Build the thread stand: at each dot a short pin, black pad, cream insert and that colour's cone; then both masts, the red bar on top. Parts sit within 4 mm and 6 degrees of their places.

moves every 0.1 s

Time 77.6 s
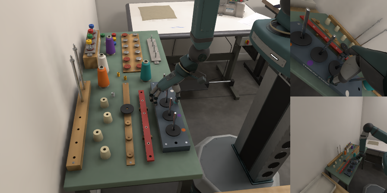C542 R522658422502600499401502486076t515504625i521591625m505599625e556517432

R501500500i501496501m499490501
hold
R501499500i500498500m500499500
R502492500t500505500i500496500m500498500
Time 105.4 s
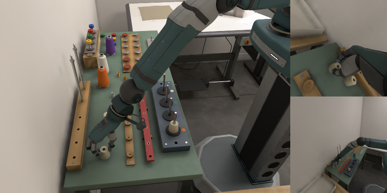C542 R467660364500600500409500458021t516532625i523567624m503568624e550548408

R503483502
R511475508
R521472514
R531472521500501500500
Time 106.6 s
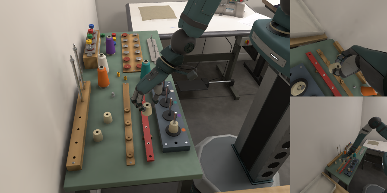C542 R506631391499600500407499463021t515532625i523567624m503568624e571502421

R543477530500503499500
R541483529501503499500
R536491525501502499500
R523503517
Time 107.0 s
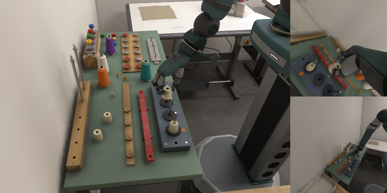C542 R522624402499600500406500466021t515532625i523567624m503568624e583491428

R511511508500501499500
R503511503
hold
hold
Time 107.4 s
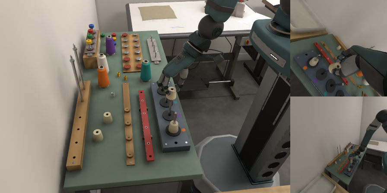C542 R525627404500600500406500467021t515532625i523567624m503568624e581492428

hold
R500501500501499500500
R500502500502498499500
R500503500502498498500
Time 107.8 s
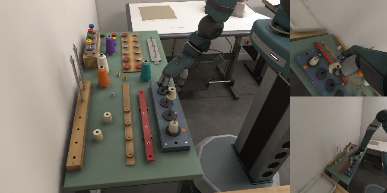C542 R525628405501600502406501466021t515532625i523567624m503568624e581492428

R500503499
R500506499501499499500
R500510500
R500517500
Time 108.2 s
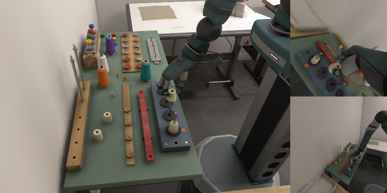C542 R525630404502600503407503464021t515532625i523567624m503568624e579494427

R500523500
R500527500
R500530500
R499530500
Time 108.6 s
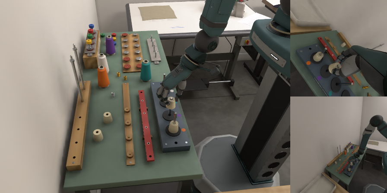C542 R525641404503600503407504464021t515532625i523567624m503568624e570502424

R499529500
R500523500
R501515501
R501507501
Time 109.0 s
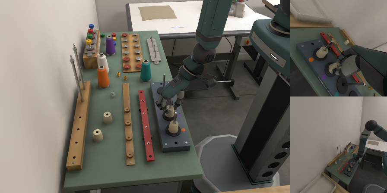C542 R525651404503600503407504464021t515532625i523567624m503568624e563510421

hold
hold
hold
Rt500506498i500497499m500497499
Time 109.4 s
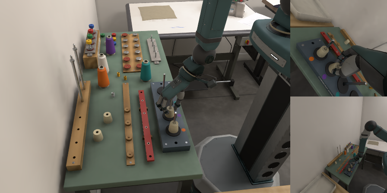C542 R525651405502600503407503465021t515532625i523567624m503568624e563511421

Rt501500500i500499500m500499500
Rt500498500i500502500m500502500
Rt500496500i500504500m500505500
Rt499485500i500512501m500512501
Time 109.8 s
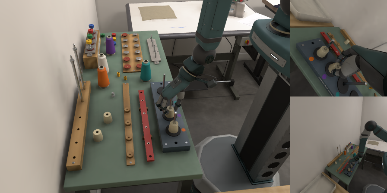C542 R525651405502600503407503465026t516529625i523569624m503570624e563510421

Rt500486499i499512501
Rt500491499i499506501m501504501
Ri499499500m501498500
Ri499498500
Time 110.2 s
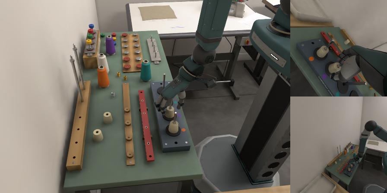C542 R525651405502600503407503465047t515516624i522578625m504578625e563510421

Rm500499500
hold
hold
R500491500t500498500i500502500m500502500
R500482500
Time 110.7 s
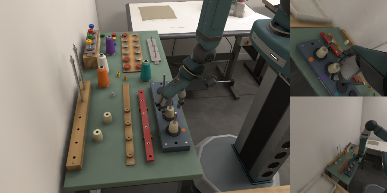C542 R525649404502600503407503465048t515515624i521578625m504578625e564509421

R500474500
R500470500
R495467500
R488467500500501500500
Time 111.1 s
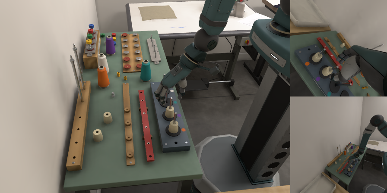C542 R524636404502600503407503465049t515515624i521579625m504579625e572500424

R473473500500503500500
R459479501499504501500
R449486501499504501500
R447491501500504501500
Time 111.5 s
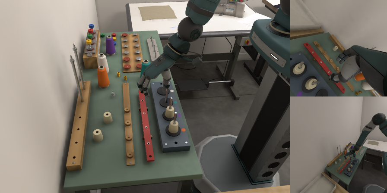C542 R507629404502600502405502470049t515514624i521579625m504579625e574497427

R446496501500504500500
R445500501499504501500
R447510501499504501500
R450519502499503501500
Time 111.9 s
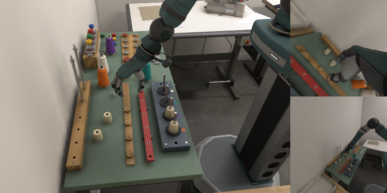C542 R485630404502600501403502475049t515514624i521579625m504579625e565506428

R456529502499503501500
R460535501499503502500
R466538501
R471536501499502502500
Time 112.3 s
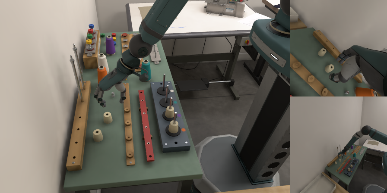C542 R469644405501600500402501478049t515514624i521579625m504579625e553522427

R479529501
R486520501
R493510501
hold
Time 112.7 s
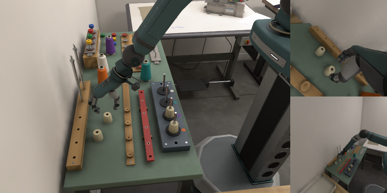C542 R464651405500600500402500479049t515514624i521579625m504579625e548533427

R500500500
R501500500500500500500
hold
R500505500
R501511499
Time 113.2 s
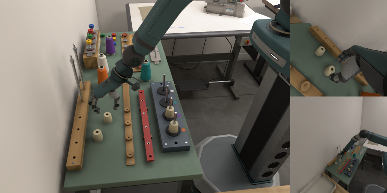C542 R464652405500600500402500479049t515514624i521579625m504579625e548533427

R501515499
R501516500
R500515500
R500513500
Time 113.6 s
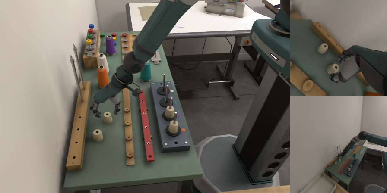C542 R464658405500600500402500479049t515514624i521579625m504579625e547538426

R500507500
hold
hold
Rt501506500i500496500m500496500
Rt500506501i502497501m499497501
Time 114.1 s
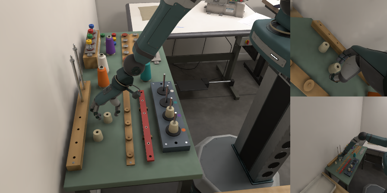C542 R464660405500600500402500479048t515515624i521578625m504578625e546539426

Rt500509500i502493499m500493498
Rt500509500i501493499m500493498
Rt501510499i500493499m500493498
Rt501509499i500495499m500495499
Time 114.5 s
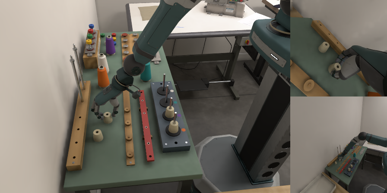C542 R464660405500600500402500479028t516526624i523570625m504570623e546539426

Rt501509499i500495499m500495499
Rt501508499i499495499m500495499
Rt500509499
Rt499511498i499496500
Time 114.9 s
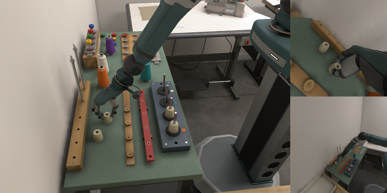C542 R464660405500600500402500479022t517530625i523568624m503567623e546539426

R500501500
Rt499511497
R500500500t499511497m501496499
R500493500
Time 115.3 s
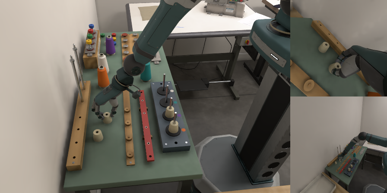C542 R464660405500600500402500479022t516531625i522568625m503568623e546539426

R502485501
R510477503
R519473506
R530472509
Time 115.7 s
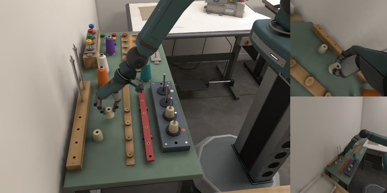C542 R468652406500600500402500479022t515532625i522568625m504568624e549530427

R538473512500501500500
R543474513
R544475513
R545475513
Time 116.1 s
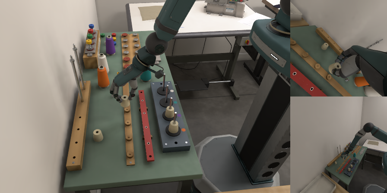C542 R485641411499600500402499480022t515532625i522568625m504568624e558514429

R545475514500501499500
R545475514
R545475514500501499500
R545475514500501499500
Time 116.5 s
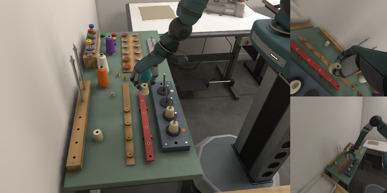C542 R503631416499600500402499481022t515532625i522568625m504568624e570500433

R544477514500501499500
R542483513500501500500
R537492511500501500500
R523503507500501499500
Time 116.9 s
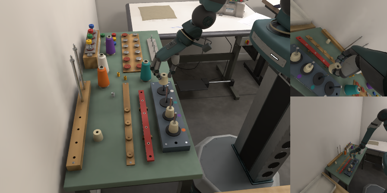C542 R521624422499600500401499483022t515532625i522568625m504568624e582490436

R510511504
R502510502
hold
R500500500
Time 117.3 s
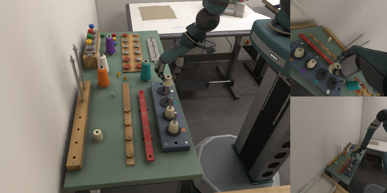C542 R523627423500600500401500484022t515532625i522568625m504568624e581491436

hold
hold
R499502500
R500504500
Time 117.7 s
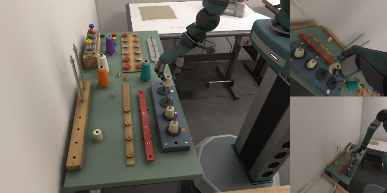C542 R523627423500600500401500484022t515532625i522568625m504568624e580492436

R500507500
R500510500
R500517500
R500523500
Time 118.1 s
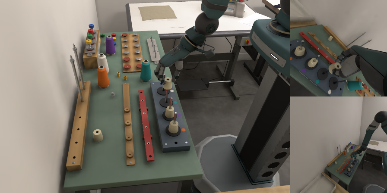C542 R523632422500600500401500484022t515532625i522568625m504568624e576495435

R500528500
R500530500
R500530500
R501529500
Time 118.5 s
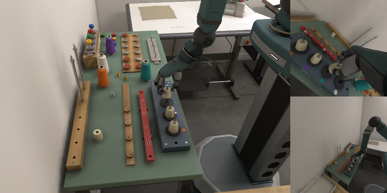C542 R523644422500600500401500484022t515532625i522568625m504568624e565504433

R500523500
R500515500
R501507500
hold
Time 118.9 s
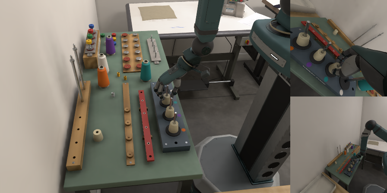C542 R523651422500600500401500484022t515532625i522568625m504568624e560510432

R500500500
hold
Rt500508498i500497499m500496499
Rt500503500i500499500m500499500
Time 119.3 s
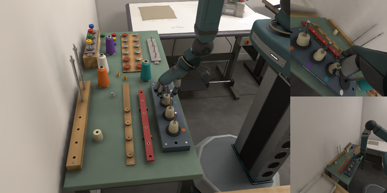C542 R523651422500600500401500484022t515531625i523569625m504568624e560510432

Rt500499500i500501500m500501500
Rt500497500i500503500m500503500
Rt500495500i500505500m500505500
Rt500485499i499511500m500512500
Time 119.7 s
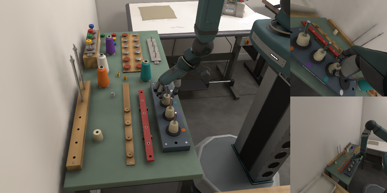C542 R523651422500600500401500484031t515527625i523573625m504573624e560510432

Rt500488499i499506500m500508501
Ri499502500m501502501
hold
hold
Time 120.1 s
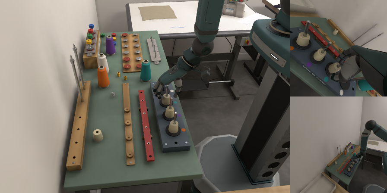C542 R523651422500600500401500484046t515516624i522577625m504577625e560510432

hold
hold
R500491500t500498500i500502500m500502500
R500482500
R500473500
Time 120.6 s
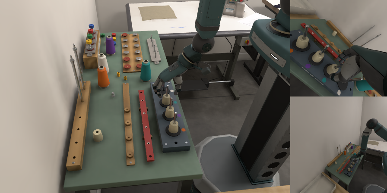C542 R523646422500600500401500484048t515515624i522578625m504579625e563507433

R500469500
R494467497501498500500
R487468492501496500500
R474474484502494501500
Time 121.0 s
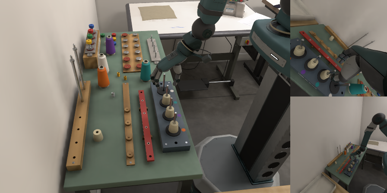C542 R520633420499600501402499480049t515515624i522579625m504579625e573497434

R464481477503491501500
R456487473504490502500
R454491471504489502500
R453494470504490502500
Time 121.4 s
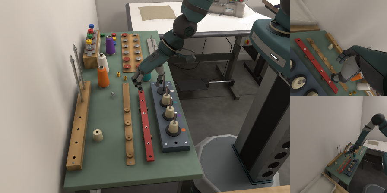C542 R502628410496600507406499466049t515515624i522579625m504579625e573498430

R453497470504490502500
R453502470504490502500
R454506470504490503500
R456514471504491503500
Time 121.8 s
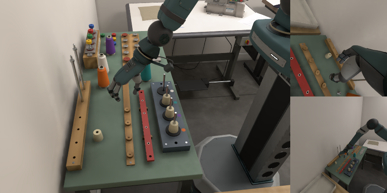C542 R482629398492599513412499453049t515515624i522579625m504579625e565507425

R458521473504491503500
R461530475504491503500
R465535477504492503500
R469537480504492503500
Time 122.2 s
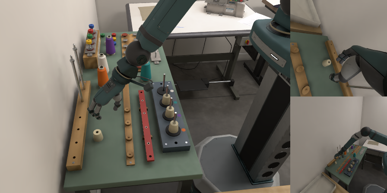C542 R466641388488598518418500443049t515515624i522579625m504579625e554524419

R472535483503493503500
R479528487502495503500
R487519491501497502500
R494510495
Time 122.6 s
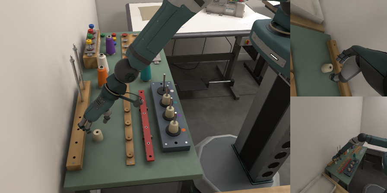C542 R458651383484597520422500438049t515515624i522579625m504579625e549540416

R498504498500499501500
hold
hold
R501509501
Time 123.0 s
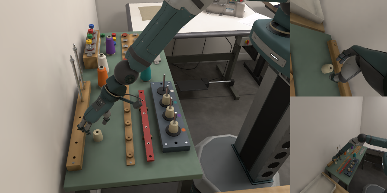C542 R458652383483597520422500437049t515515624i522579625m504579625e549541415

R501517500
R500522500
R500519500
R500512501
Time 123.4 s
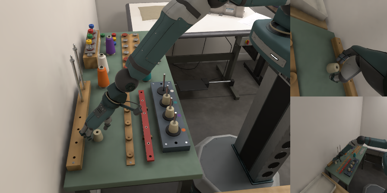C542 R458660383484597520422500437049t515515624i522579625m504579625e548547415

hold
R500500500
hold
Rt501506500i500496500m500495500
R500500500t500506501i501497501m499497501
Rt500508500i501493499m499493498
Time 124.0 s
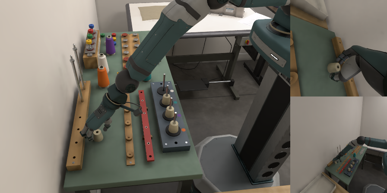C542 R458660383484597520422500437042t515519624i522576625m504576625e547548415

Rt500509500i501493499m499493498
Rt501509500i500493499m500493498
Rt501508500i500495500m500494499
Rt501509499i500495499m500495499
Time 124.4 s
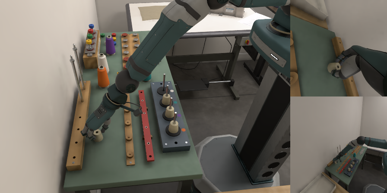C542 R458660383484597520422500437025t516528624i523568625m504568623e547548415

Rt501509499i500494499m500495499
Rt501511498i499493499m501494499
Rt500511497i499493498
Rt499511497m501495498
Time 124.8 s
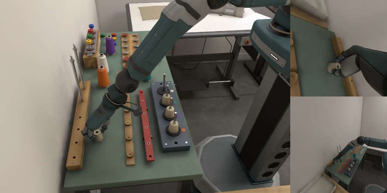C542 R458660383484597520422500437021t516530625i523566625m504566624e547548415

hold
hold
R501491501t500512497
R503482503
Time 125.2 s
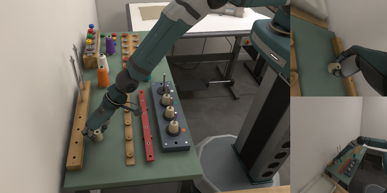C542 R458659383484597520422500437021t515530625i522566624m504566623e548547415

R511475510500501500500
R521474519500502500500
R530475528500503500500
R536477534500503499500
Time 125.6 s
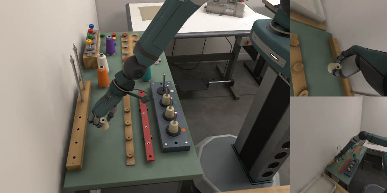C542 R466649390483597520421499439021t515530625i522566624m504566623e551532418

R539478537501504499500
R540479538501504499500
R541479538500505499500
R540479538500505499500
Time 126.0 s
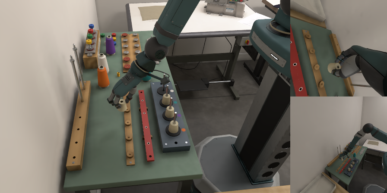C542 R482640405485597521417499444021t515530625i522566624m504566623e558515425

R540479539501505499500
R540480539501505499500
R540480539500506500500
R540479539500507500500
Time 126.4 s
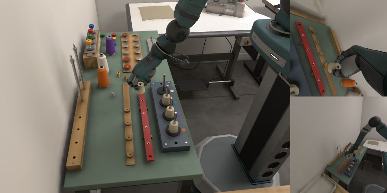C542 R499632420486596523413499450021t514530625i522566624m504566623e568501432

R540479540500507499500
R539480539501507499500
R537486537501508499500
R533494533500507499500
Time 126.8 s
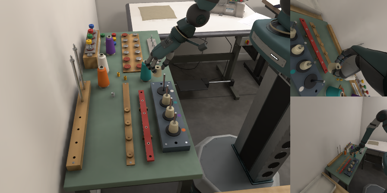C542 R515624435489596524408500460021t514530625i522566624m504566623e580491440

R521505522500505499500
R510512512
R502511505
R500505503500500500500
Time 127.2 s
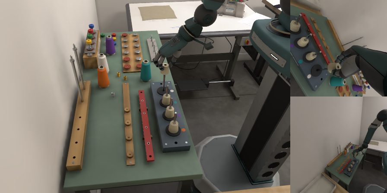C542 R521627440491596525407500464021t514530625i522566624m504566623e580492442

R500500502500500500500
hold
R500500500
hold
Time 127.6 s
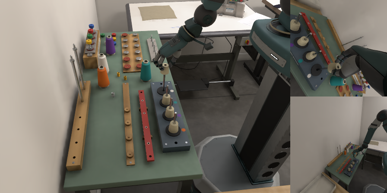C542 R521627441491596525407500464021t514530625i522566624m504566623e580492442

hold
R500502500500500499500
R499505500500500498500
R499509499
